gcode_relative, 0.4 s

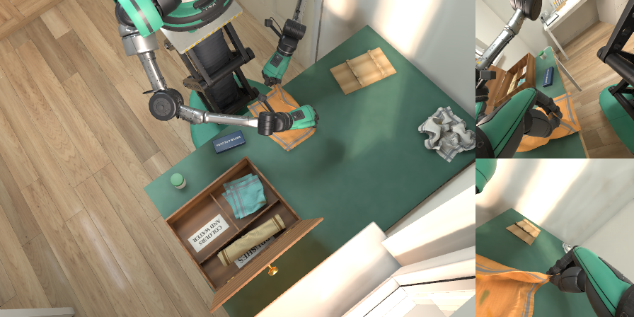R 526 82 908, 10 33 -94, 24 91 34, 0, tips 14 47 123, 25 50 126, 3 44 124, -10 43 56, -22 42 51. L 310 83 907, 1 0 -100, -18 98 0, 0, tips 13 -44 123, 24 -51 124, 6 -55 125, -10 -43 56, -22 -42 51. Base. Camera 951 -352 2203, -34 11 -93, 59 80 -12

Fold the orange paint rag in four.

T1 G91 G1 X0.1 Y-31.3 Z-9.1 A1.6 B-0.6 C-0.1 S0.0
T2 G91 G1 X0.2 Y-30.8 Z-9.0 A4.7 B1.1 C0.1 S0.0
